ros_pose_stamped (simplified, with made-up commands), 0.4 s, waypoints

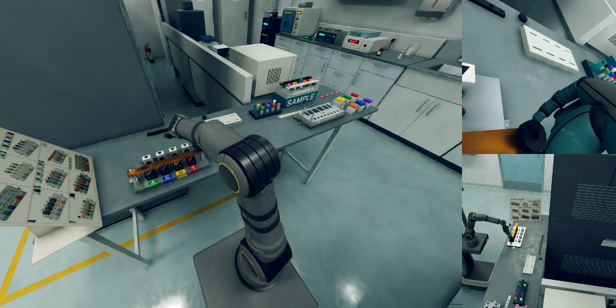R 531 17 103, 1 0 -100, 71 -71 0, 25, tips 12 14 104, 14 65 106, 6 37 56. Base. Camera 11 123 584, 62 -31 -72, -45 -89 0
pose: {position: {x: 0.5310, y: 0.0174, z: 0.1027}, orientation: {x: -0.924, y: -0.382, z: -0.005, w: 0.000}}
gripper: {position: 0.0248}
thumb: {thumb_x: 0.0120, thumb_y: 0.0136, thumb_z: 0.1041}
index: {index_x: 0.0139, index_y: 0.0647, index_z: 0.1055}
middle: {middle_x: 0.0055, middle_y: 0.0374, middle_z: 0.0559}
base: {forward: 0.0000, left: 0.0000, turn_left: 0.000}

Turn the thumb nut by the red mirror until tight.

pose: {position: {x: 0.5300, y: 0.0177, z: 0.1036}, orientation: {x: -0.698, y: -0.716, z: -0.004, w: -0.005}}
gripper: {position: 0.0239}
thumb: {thumb_x: 0.0129, thumb_y: 0.0136, thumb_z: 0.1051}
index: {index_x: 0.0132, index_y: 0.0648, index_z: 0.1056}
middle: {middle_x: 0.0055, middle_y: 0.0371, middle_z: 0.0612}
